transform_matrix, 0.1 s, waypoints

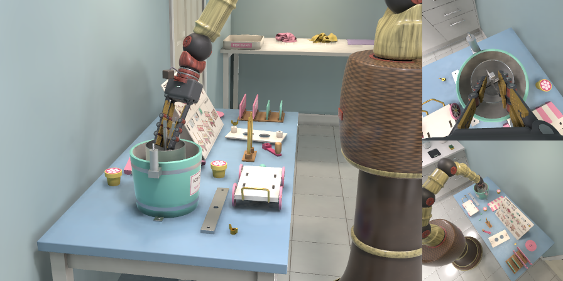R 728 279 191, 28 42 -86, 84 -54 1, 30. Base. Camera 543 1639 662, 4 -94 -33, -100 -5 0
matrix: 0.463 0.839 0.285 0.728 0.727 -0.543 0.419 0.279 0.507 0.013 -0.862 0.191; gripper: 0.030
base: 0.000 0.000 0.000

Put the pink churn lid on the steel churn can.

matrix: 0.457 0.839 0.295 0.729 0.725 -0.543 0.423 0.274 0.515 0.021 -0.857 0.206; gripper: 0.054
base: 0.000 0.001 0.000
